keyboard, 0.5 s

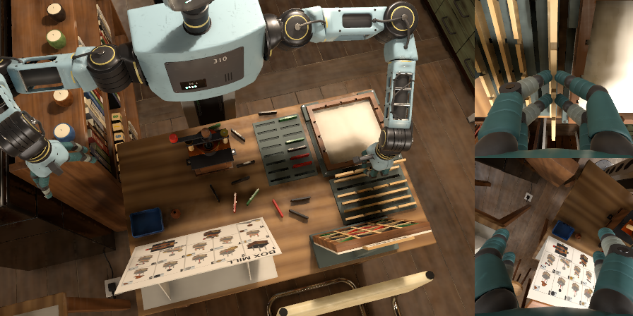R -439 879 307, 0 100 0, 73 0 68, 112, tips 19 -66 131, 19 66 131, -19 66 131, -19 -66 131. L 407 1167 415, 0 100 -1, -22 1 97, 0, tips 19 8 130, 19 -8 131, -19 -8 130, -19 8 130. Base. Camera 1232, -2 93 36, 100 2 0

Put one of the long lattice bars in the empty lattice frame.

L> a31 r4 w131
